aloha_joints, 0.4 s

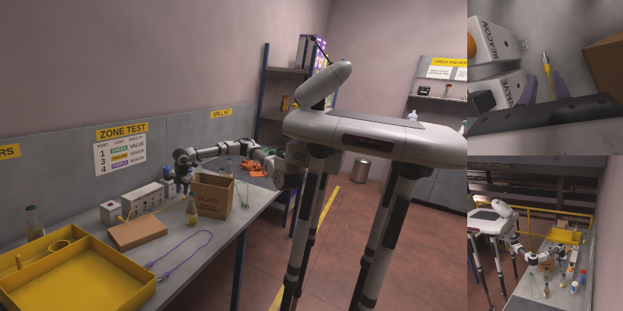R joints 40 94 -94 101 -101 95 -28, 772 33 919, 13 -26 -96, -99 0 -13, 32. Torso joints 659. Base. Camera -13 1025 1562, 43 -85 -32, -88 -48 9
[0.705, 1.634, -1.637, 1.770, -1.765, 1.658, -0.495, 0.29, 0.659, 0.000, 0.000, 0.000]

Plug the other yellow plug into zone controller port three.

[0.694, 1.628, -1.654, 1.754, -1.769, 1.663, -0.495, 0.21, 0.658, 0.000, 0.000, 0.000]
